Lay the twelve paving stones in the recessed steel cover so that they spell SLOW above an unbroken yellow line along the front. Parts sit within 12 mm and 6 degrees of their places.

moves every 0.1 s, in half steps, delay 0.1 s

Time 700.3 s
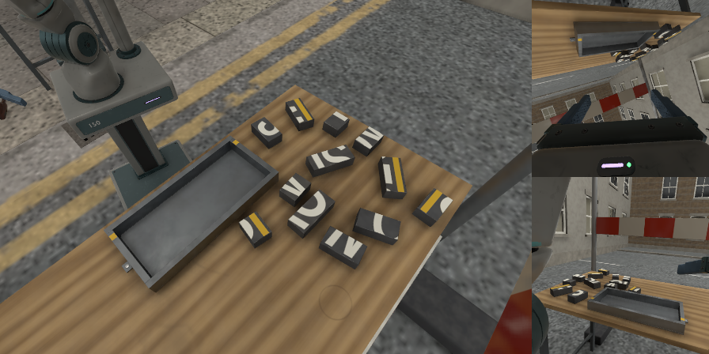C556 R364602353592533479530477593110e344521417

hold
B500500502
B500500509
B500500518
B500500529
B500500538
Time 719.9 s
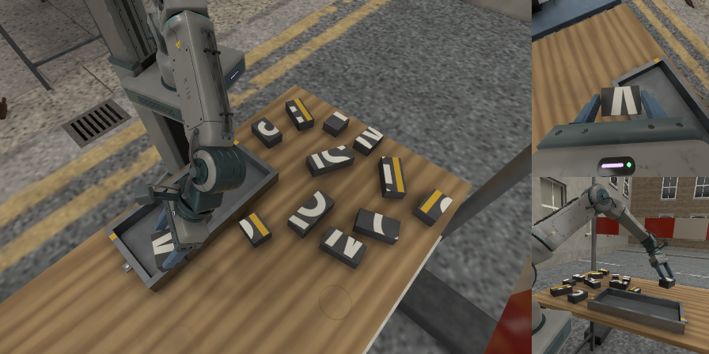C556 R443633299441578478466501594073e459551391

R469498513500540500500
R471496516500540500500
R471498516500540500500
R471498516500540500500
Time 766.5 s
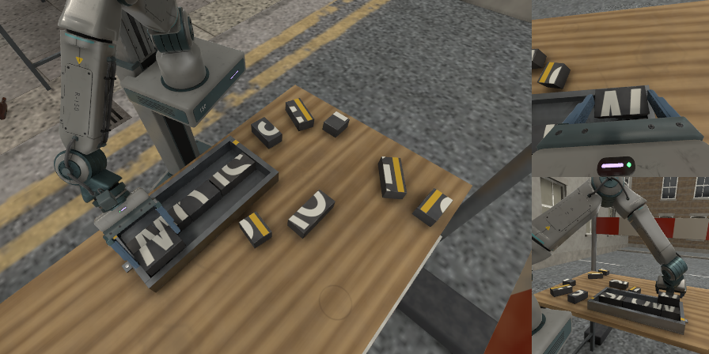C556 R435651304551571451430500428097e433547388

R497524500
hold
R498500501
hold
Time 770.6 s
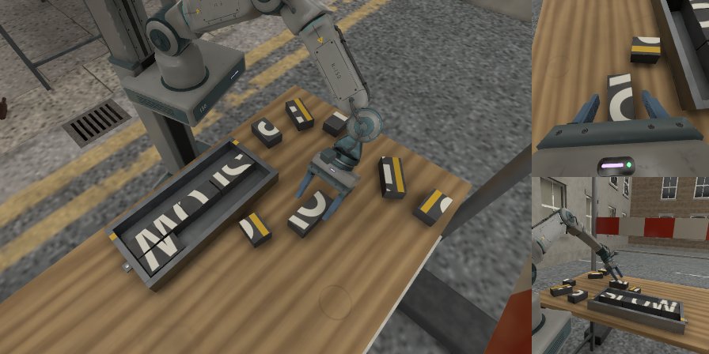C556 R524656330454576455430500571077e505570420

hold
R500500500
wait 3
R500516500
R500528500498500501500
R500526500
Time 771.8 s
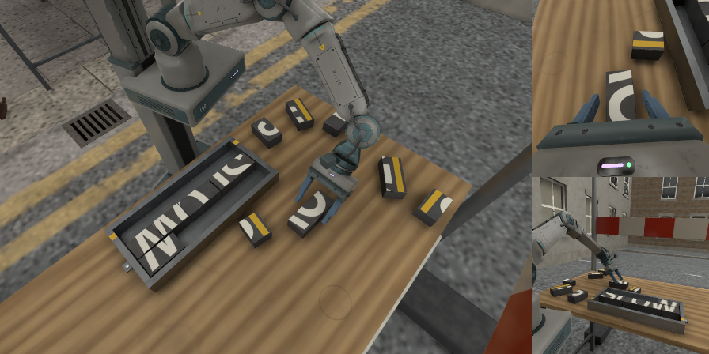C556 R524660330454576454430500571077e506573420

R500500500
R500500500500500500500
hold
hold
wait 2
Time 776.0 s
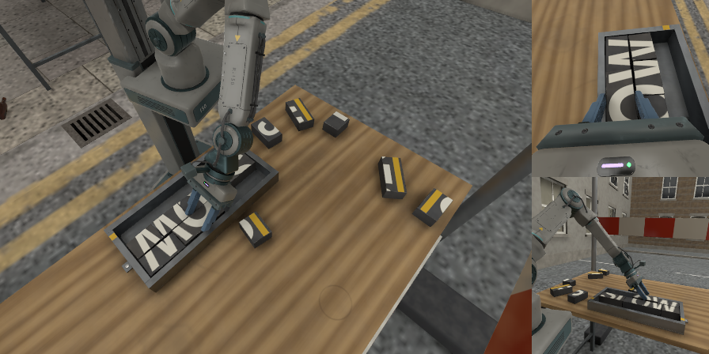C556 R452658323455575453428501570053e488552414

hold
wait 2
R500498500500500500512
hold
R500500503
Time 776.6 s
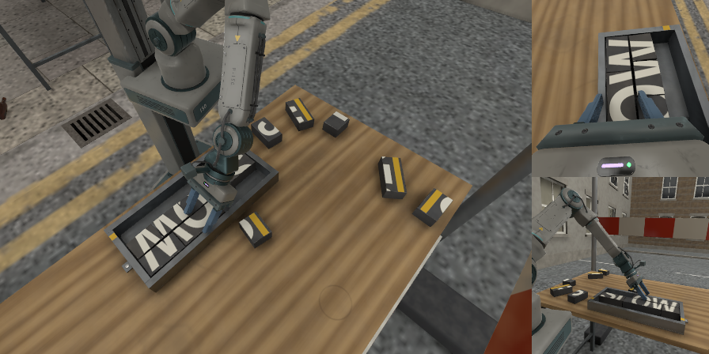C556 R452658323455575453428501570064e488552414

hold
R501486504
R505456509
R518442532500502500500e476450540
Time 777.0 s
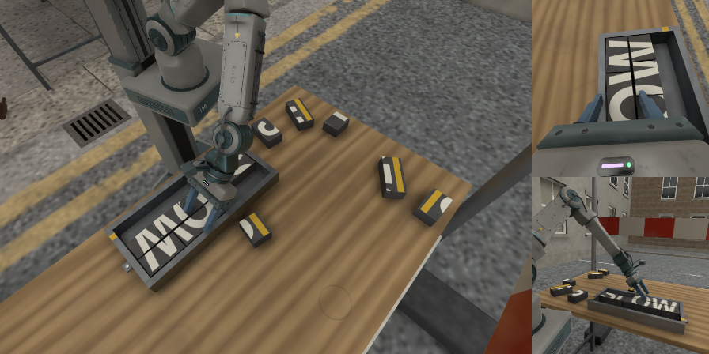C556 R452657323454575453428501570065e488552414

R536452566502504499500e487450563
R549470592502506499506e501462577
R555488602502506499500
R555496605503506500507
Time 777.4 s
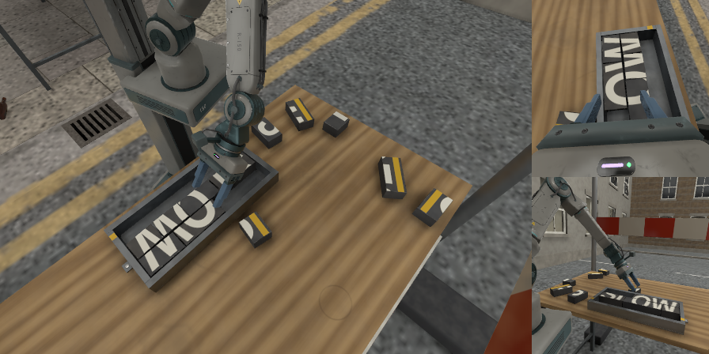C556 R460647338454576454430501572071e485542426

R554500603504506499500
R555500605503508497507
R555502605502508499500
R555500605502508499506
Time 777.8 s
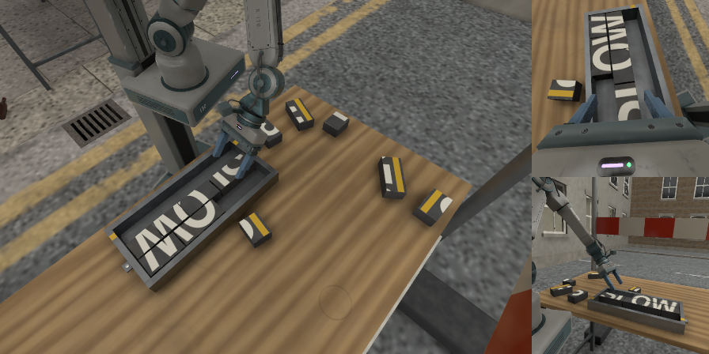C556 R472647360453577458434501575085e486538442

R556500604503506497500e489484556
R554502603503506497506e488486549
R554506603504506499500e492494548
R555514602503506500507e502502547
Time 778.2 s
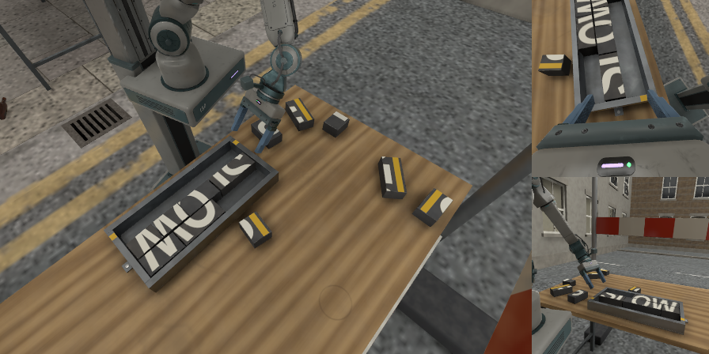C556 R484647381452579461437501578097e485535455

R554522601502508499500
R544532583502506499506
R527540552502504499500
R512534524
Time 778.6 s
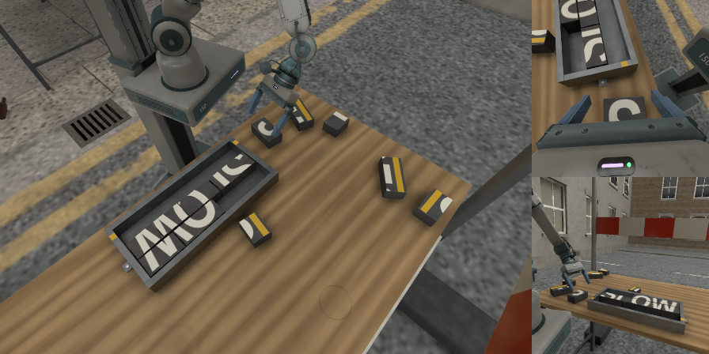C556 R494653400451579463440500580110e487537464

R504518507
R501506502502500499500
hold
hold
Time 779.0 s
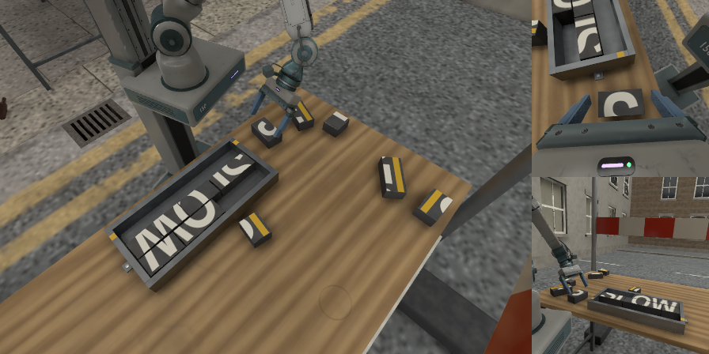C556 R495656402451580464441500581110e490540465

hold
R502516499
R503530497499502498500
R504526499
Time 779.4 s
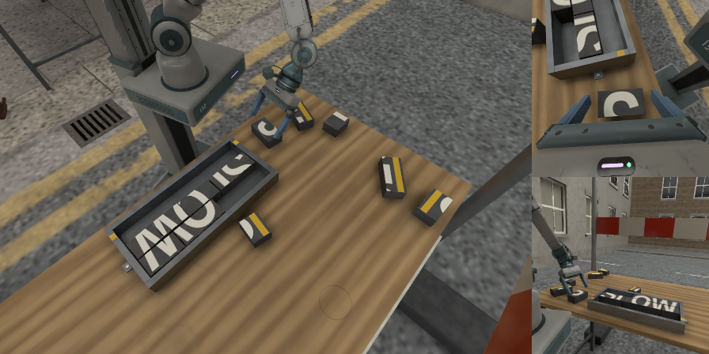C556 R495657402452580464441500581110e491540465

R501512502
R498504501
hold
hold
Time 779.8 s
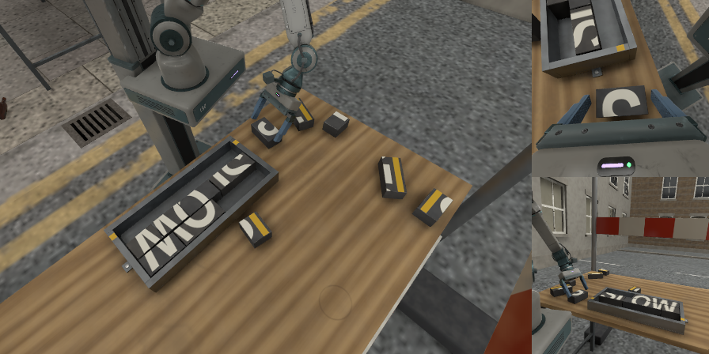C556 R495661402452580464442501581110e494543465

R500500500500500500471
hold
hold
hold
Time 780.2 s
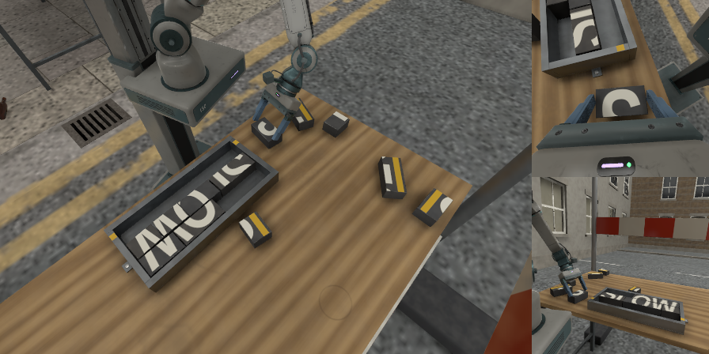C556 R495661402452580464442501581093e494543465

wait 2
R502470499
R504438492500498500500
R511414473500490500500
R522410448500480500500
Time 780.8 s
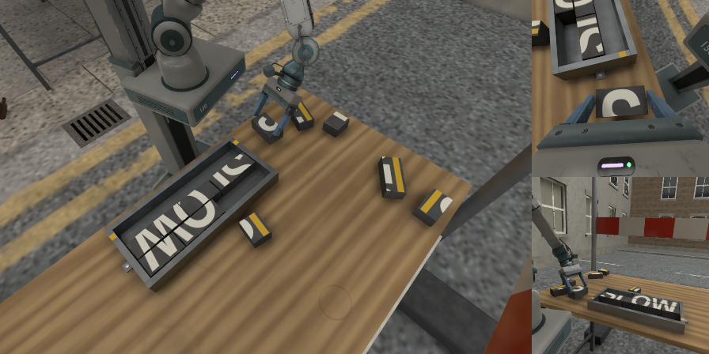C556 R496653401452580464441501580093e490539465

R536434424500470500500
R539462409500464500500
R538486404498460501500
R535494410498460501500
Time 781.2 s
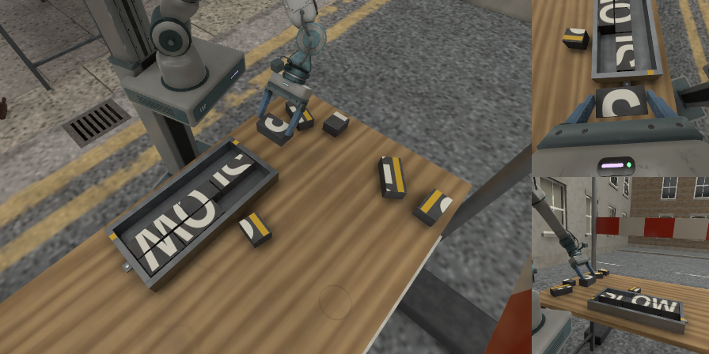C556 R503642385461580455424501565093e483534461

R528498418500460500500
R525498423500458500500
R518498431500458500500
R513498437500460500500
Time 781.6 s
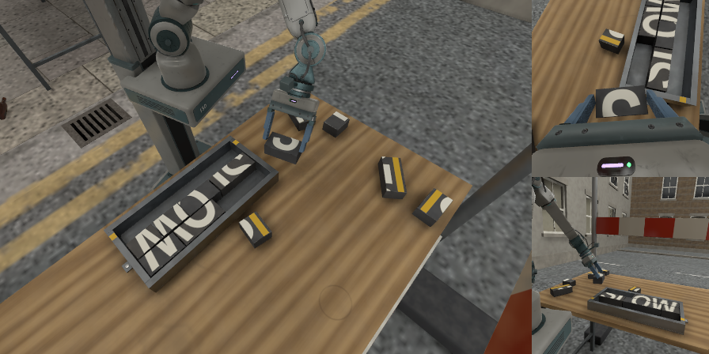C556 R508641367476580445409500541093e485535454

R508498444500460500500
R505498449499458498500
R499498457499458498500
R492498465500460500500
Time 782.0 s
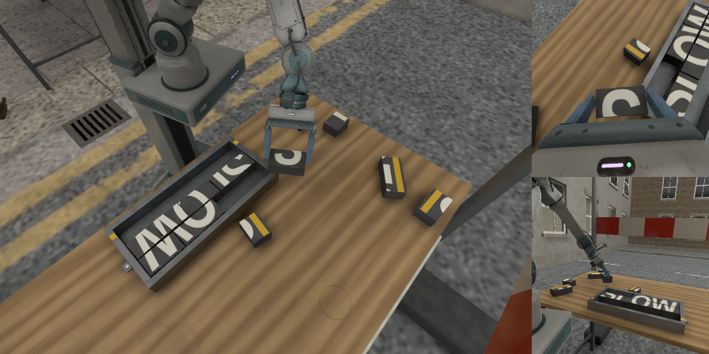C556 R510641356493580440401500513093e483534447

R489498470500460500500
R483498476500460500500
R476496483500460500500
R473496489500460500500
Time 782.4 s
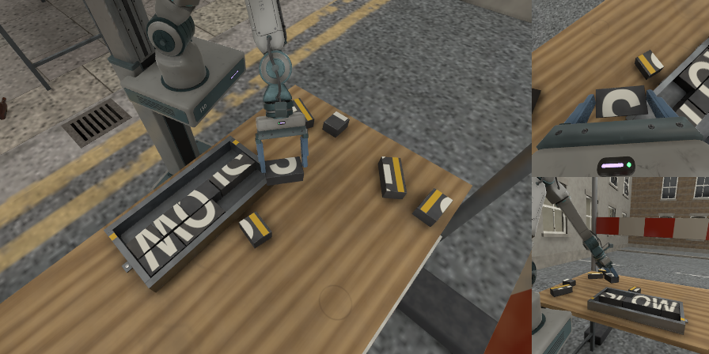C556 R507642350510580441401500484093e478532441

R468496495500460500500
R462496500500460500500
R455498508500462500500e459486482
R452500514500462500500
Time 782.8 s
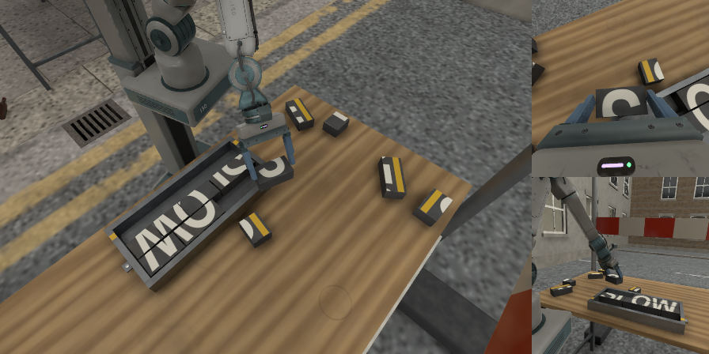C556 R500642349527580446410500456093e469528436

R448506522500460500500
R444510523500462500500
R451518522500470500500
R467522517500482500500
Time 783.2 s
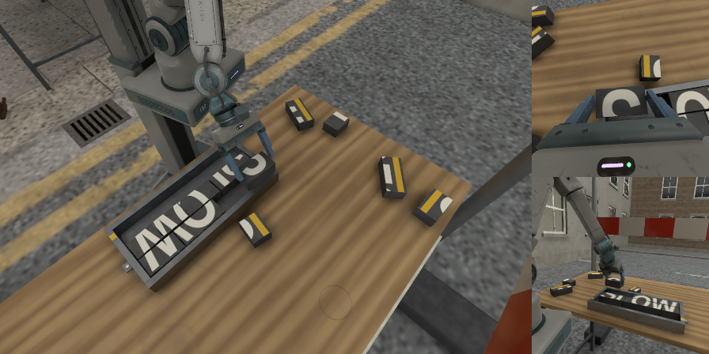C556 R489644353540580456426500433093e462526432

R485516510498492501500
R494506502
R498498501
hold
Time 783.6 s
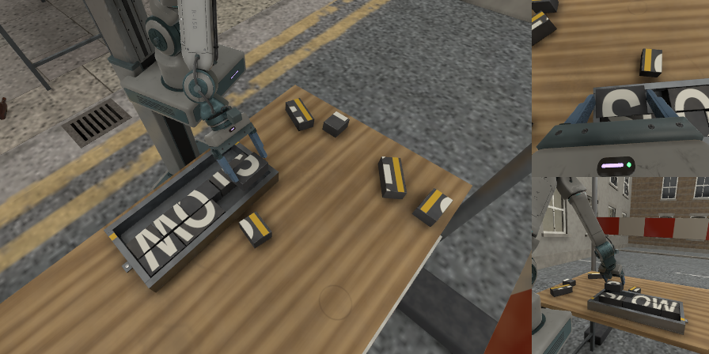C556 R486647355542580458430499428093e463527429

hold
R500512500499500498500
R501530502
R500546503
R501548504e552538475
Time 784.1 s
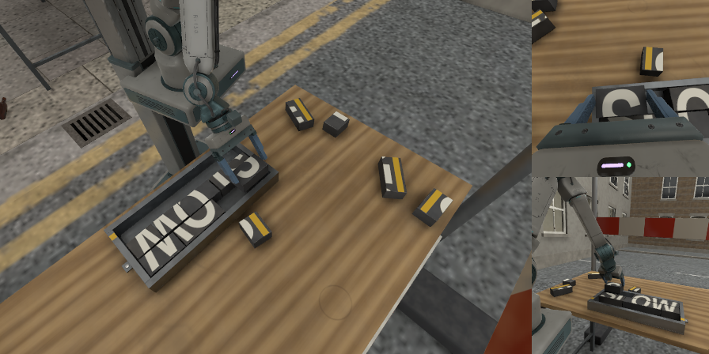C556 R486650355543580458430500429093e466530428

R501536504
R501520504
R500506503
hold
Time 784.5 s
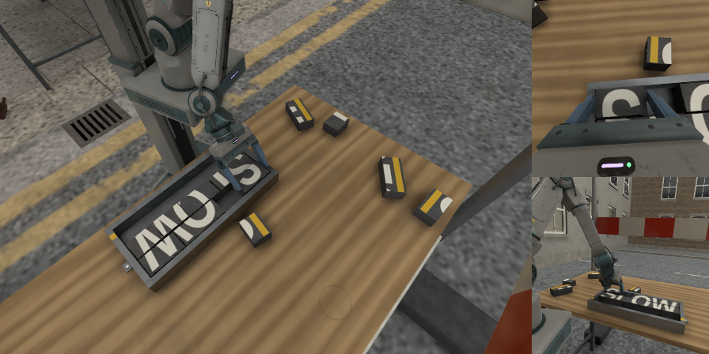C556 R487658355543580458430500429093e475536424

hold
hold
hold
R501500502500500500512
hold
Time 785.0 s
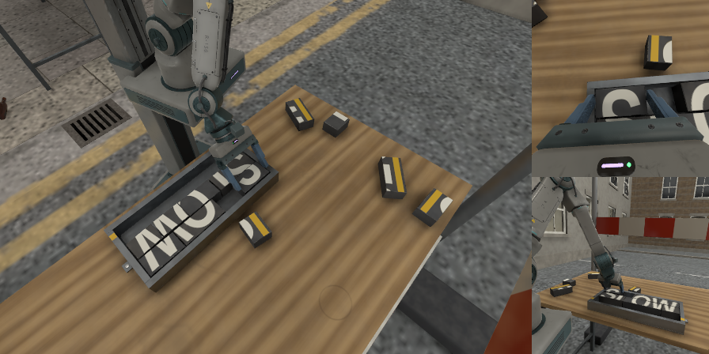C556 R487659356543580458430500428093e475536423

hold
hold
R499484498500502500500
R499458493
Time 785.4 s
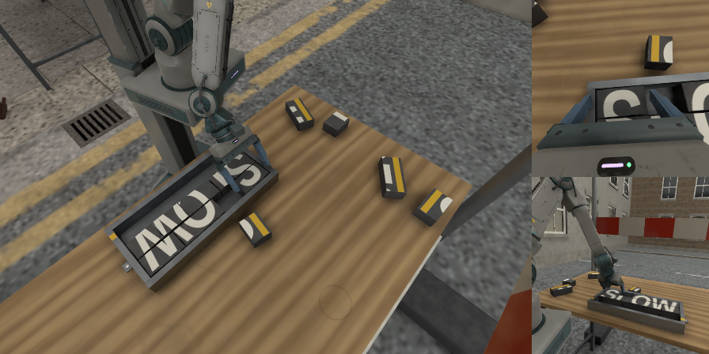C556 R487659356543580458430500428105e475536423

R502442470499504498500
R504448435499510498500
R508468406497514497491
R509490392497516497500e520530458
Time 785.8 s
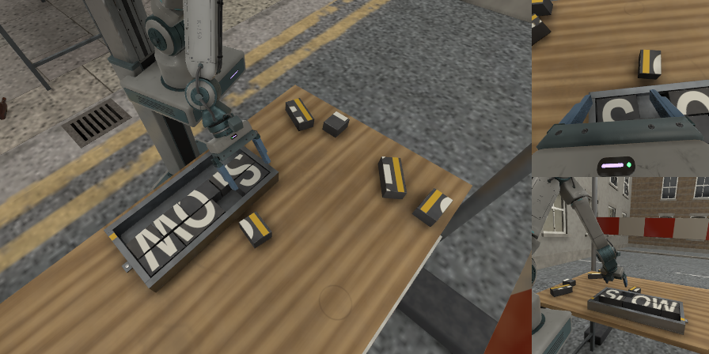C556 R487649349542579456427500431105e467531426

R508510390497516497483
R509524392496516498500
R507534411496514498490
R504542445
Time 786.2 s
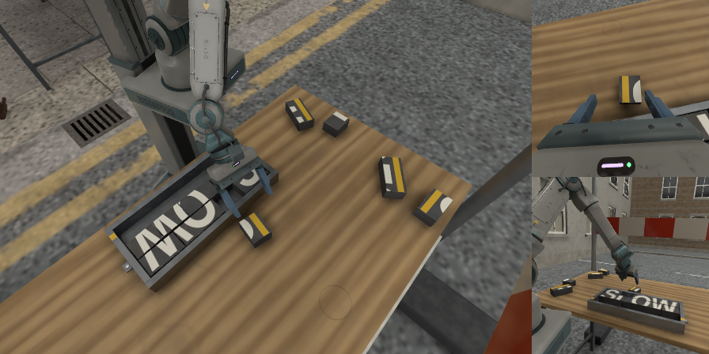C556 R489650327538578450420500440087e472539415

R501534476499504498500
R499518493
hold
hold
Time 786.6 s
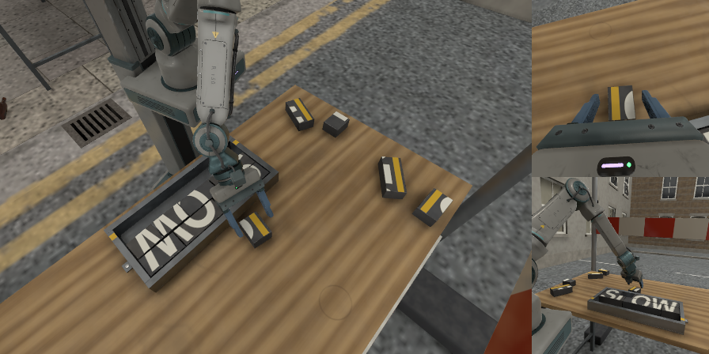C556 R489656319536577448418500443077e476546408

R500500500
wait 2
R500514500
R501528502498500501500
R501526502
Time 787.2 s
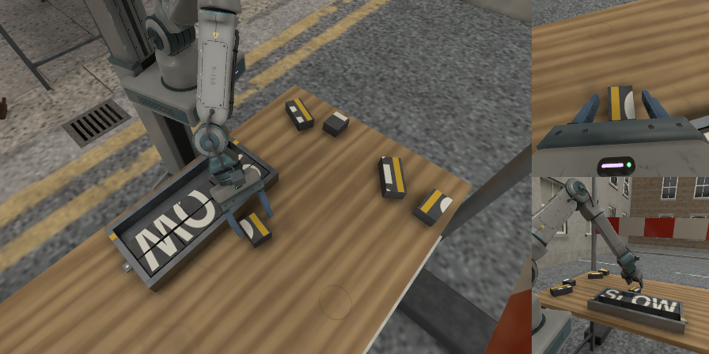C556 R489657319536577447418500443077e477546408

R500512500
R497502500
hold
R500500500500500500464
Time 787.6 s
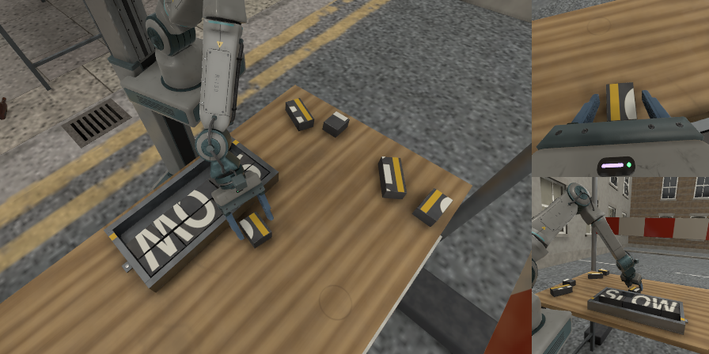C556 R489661319536577447418499443077e479549407

hold
hold
R500500500
hold
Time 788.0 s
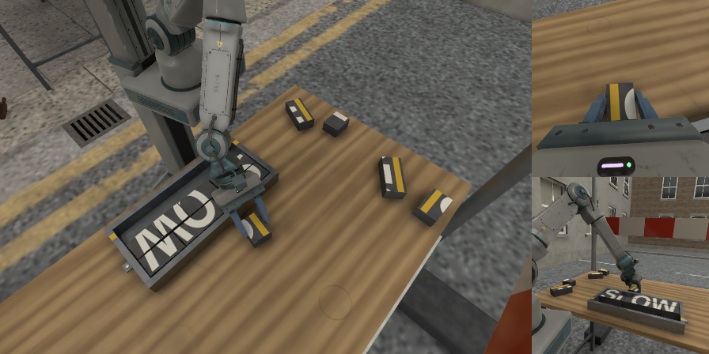C556 R489661319536577447418499443053e479549407

hold
R500470500e487480513
R500438503500496500500e469456525
R498408510500486500500e447440533
R492404519500474500500e441440532
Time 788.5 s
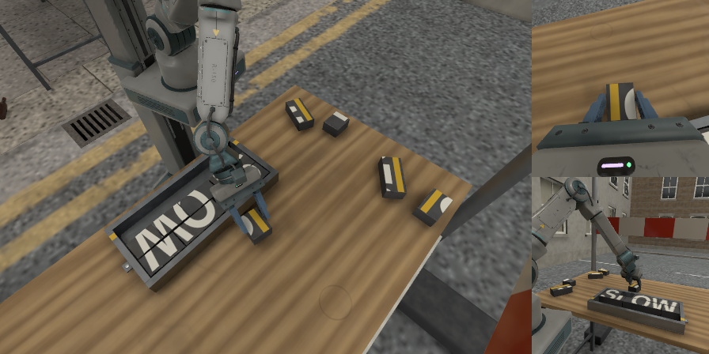C556 R490655320536577448418499442053e476545409

R492426525499466498500e448456522
R493454529499462498500
R491480530499460498500
R490490532500458500500
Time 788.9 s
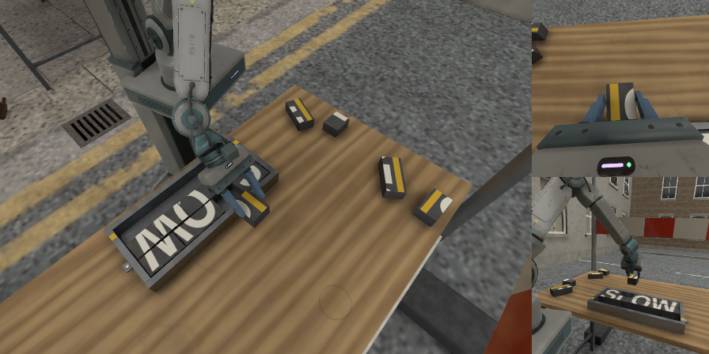C556 R488640325548577458435499424053e466536414

R488494533502458499500
R489496534500458500500
R488498536499460498500
R488498536499460498500
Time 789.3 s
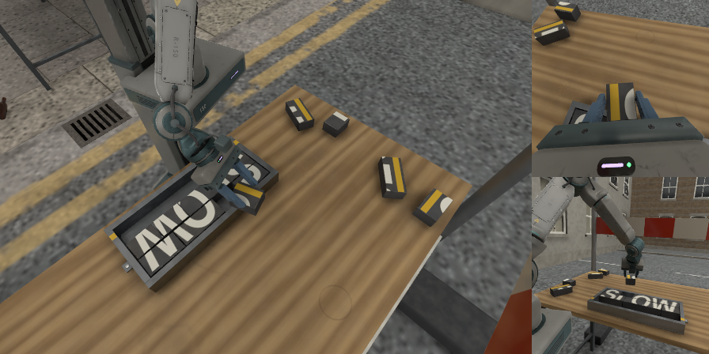C556 R485640332558577475461500408053e461535412

R488496536499460498500
R486498537500460500500
R486498540502460499500
R486498543502460499500
